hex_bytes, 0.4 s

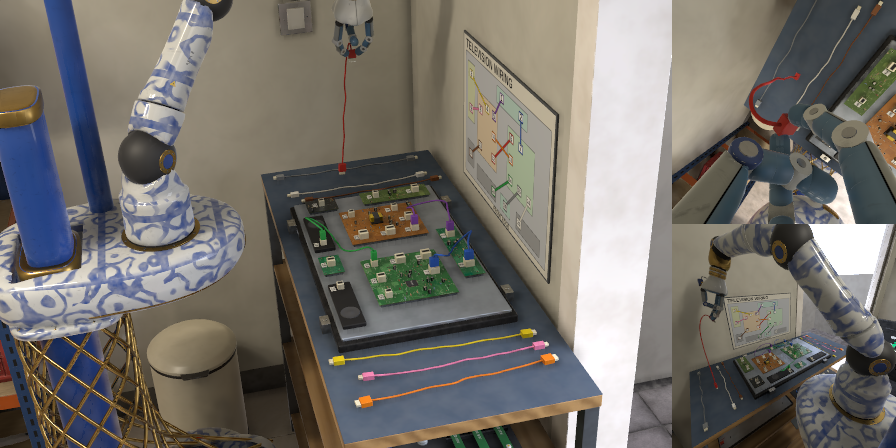R -9 690 2054, -7 94 34, 19 34 -92, 23, tips 0 29 102, 15 4 150, -14 4 149. Base. Camera 1053, -3 49 87, 100 6 0

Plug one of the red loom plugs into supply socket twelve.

77F92284E8187F3805F05800800800800800800800800800800800800
